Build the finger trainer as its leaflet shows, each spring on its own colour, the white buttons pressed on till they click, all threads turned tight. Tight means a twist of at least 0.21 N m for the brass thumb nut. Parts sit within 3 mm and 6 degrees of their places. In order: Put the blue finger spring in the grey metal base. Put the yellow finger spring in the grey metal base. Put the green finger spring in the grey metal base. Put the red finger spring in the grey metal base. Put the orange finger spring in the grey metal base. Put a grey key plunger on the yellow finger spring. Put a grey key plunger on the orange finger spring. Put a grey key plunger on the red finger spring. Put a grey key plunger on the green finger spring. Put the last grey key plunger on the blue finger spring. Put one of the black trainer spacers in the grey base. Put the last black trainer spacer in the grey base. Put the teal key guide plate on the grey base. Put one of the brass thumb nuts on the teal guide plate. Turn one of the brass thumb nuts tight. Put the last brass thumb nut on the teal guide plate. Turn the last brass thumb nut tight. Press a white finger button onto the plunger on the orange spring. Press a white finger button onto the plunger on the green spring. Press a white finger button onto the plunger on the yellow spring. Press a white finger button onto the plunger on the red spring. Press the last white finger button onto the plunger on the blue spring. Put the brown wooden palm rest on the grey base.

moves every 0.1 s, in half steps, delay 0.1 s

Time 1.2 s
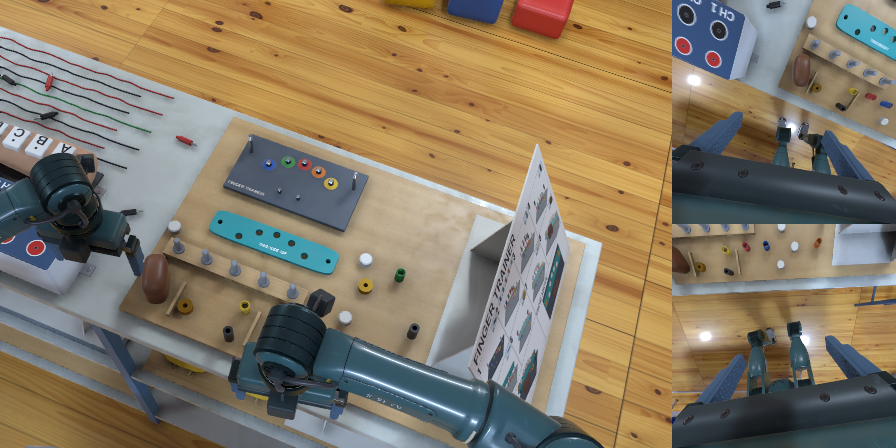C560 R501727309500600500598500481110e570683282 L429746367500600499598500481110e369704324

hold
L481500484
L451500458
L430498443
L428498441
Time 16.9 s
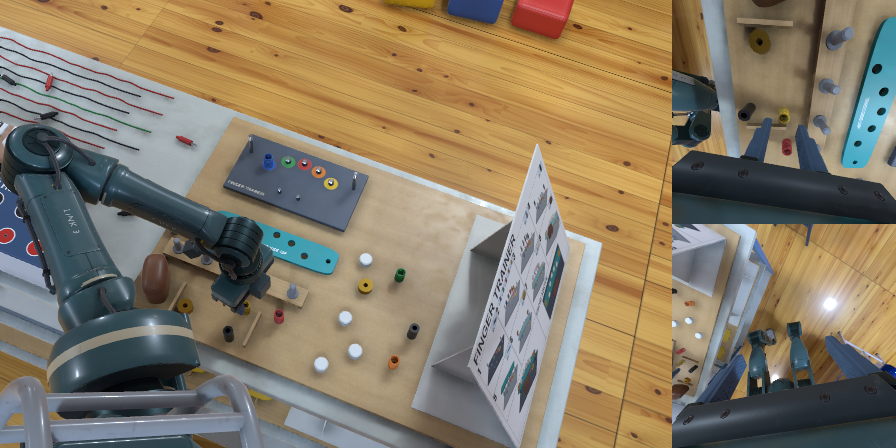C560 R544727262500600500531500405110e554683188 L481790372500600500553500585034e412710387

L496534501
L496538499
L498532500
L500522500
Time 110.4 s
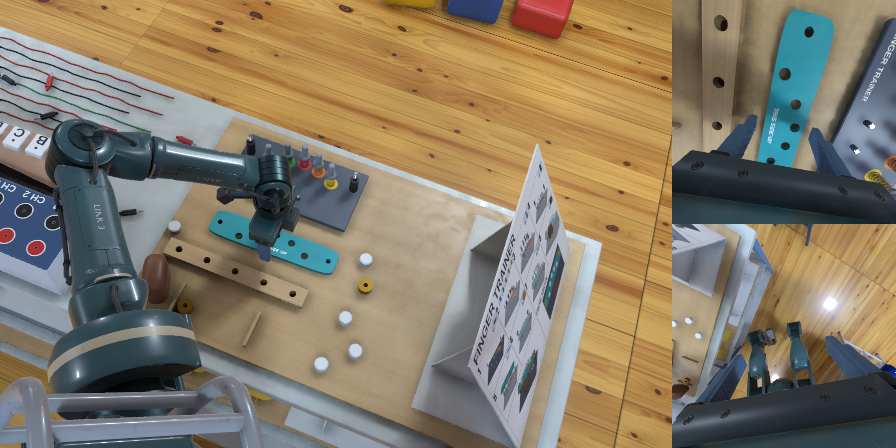C560 R544727262500600500531500405110e554683188 L492800408500600500535500594072e425714393

hold
L500502500
L500500500500500500460
L500500500500500500460
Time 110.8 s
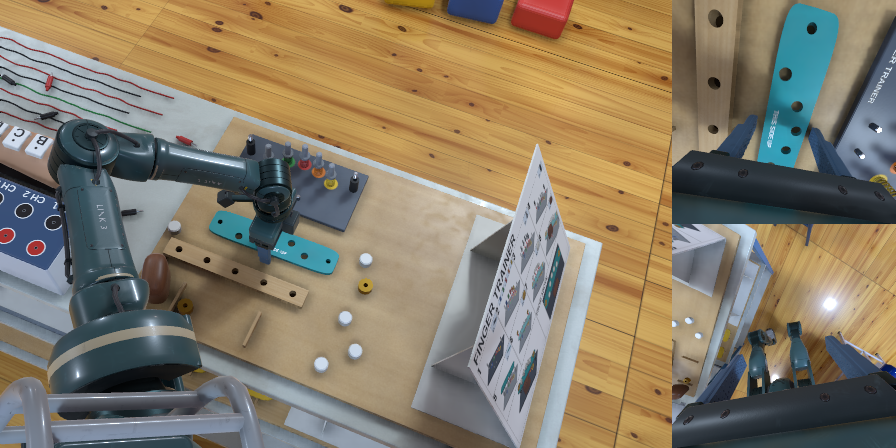C560 R544727262500600500531500405110e554683188 L492802408500600500535500594072e426714393

L500500500500500500460
L500500500500500500460
L500500500500500500490
L500500500500500500490
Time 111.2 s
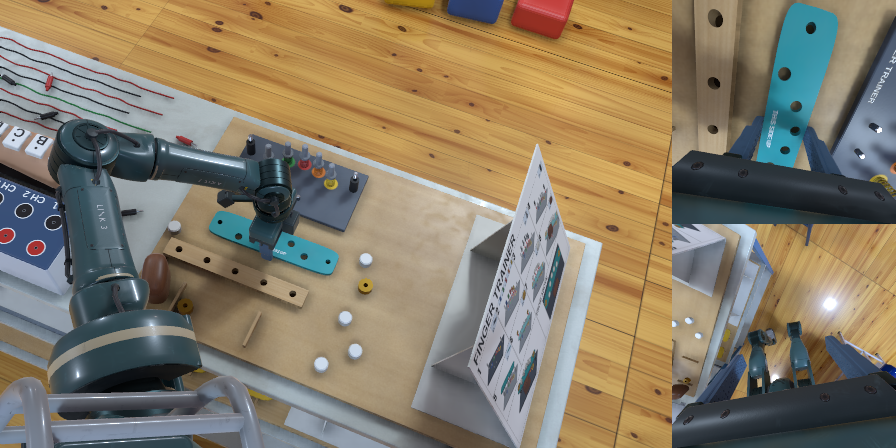C560 R544727262500600500531500405110e554683188 L492802408500600500535500594056e426714393

L500500500498500500490
hold
hold
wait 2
L500480502
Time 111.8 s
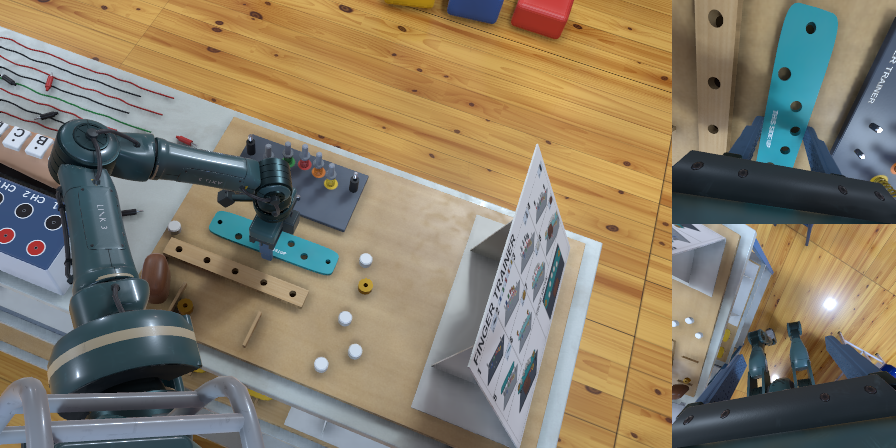C560 R544727262500600500531500405110e554683188 L492802408500600500535500594056e426714393

L503458507
L509434526502500500500
L516420550
L524430574
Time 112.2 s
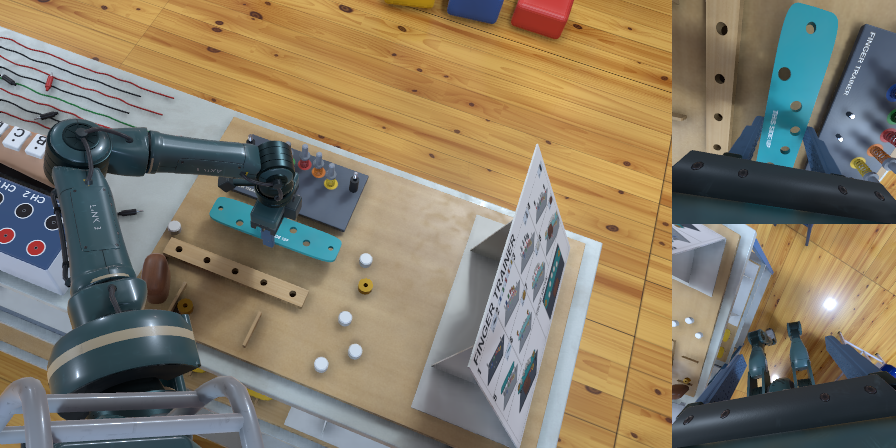C560 R544727262500600500531500405110e554683188 L493791412500600500535500594056e424713393

L529448589
L533462599
L532468602e570506518
Re500498500 L532472602502502500500e583500515
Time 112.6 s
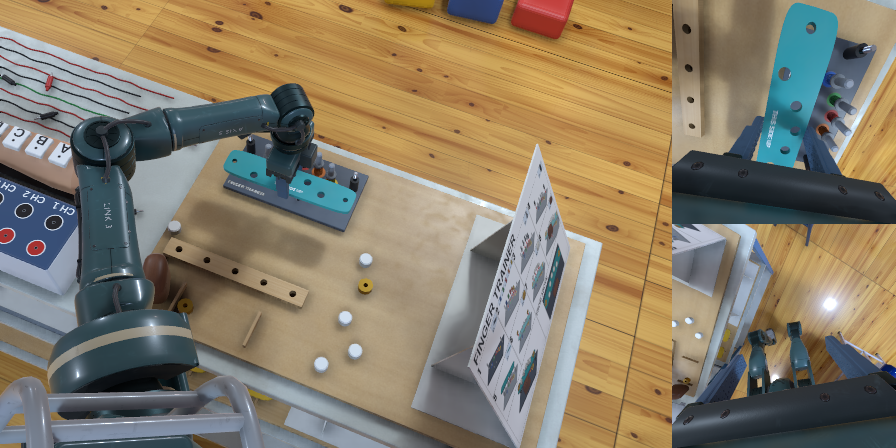C560 R544727262500600500531500405110e554683188 L500780431500600499536501593056e432715395

L531478600
L525492577
L515508548
L505510524
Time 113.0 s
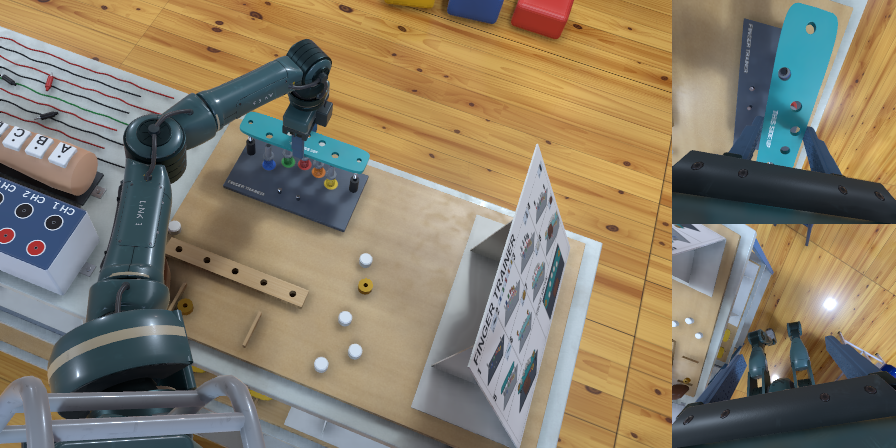C560 R544727262500600500531500405110e554683188 L506776449501600499536501593056e450715397

L500504508502500502500
L500500502
hold
L499500496
